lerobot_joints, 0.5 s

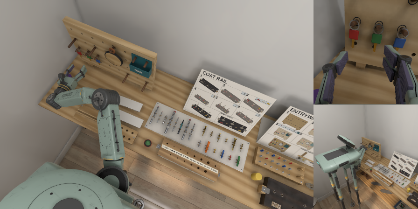R joints -29 110 -124 93 -146 94 116, 683 535 138, 98 15 -13, 17 -98 13, 70. Torso joints 608. Base. Camera 278 -110 1100, 39 11 -92, 43 -90 7
{"j1.pos": -29.0, "j2.pos": 110.2, "j3.pos": -123.6, "j4.pos": 92.8, "j5.pos": -145.9, "j6.pos": 94.4, "j7.pos": 115.8, "grip.pos": 58, "t1.pos": 607.9, "forward.pos": 0.0, "left.pos": 0.0, "turn_left.pos": 0.0}

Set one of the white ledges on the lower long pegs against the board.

{"j1.pos": -7.7, "j2.pos": 113.0, "j3.pos": -110.8, "j4.pos": 115.2, "j5.pos": -143.1, "j6.pos": 85.3, "j7.pos": 100.2, "grip.pos": 62, "t1.pos": 606.8, "forward.pos": 0.0, "left.pos": 0.0, "turn_left.pos": 0.0}
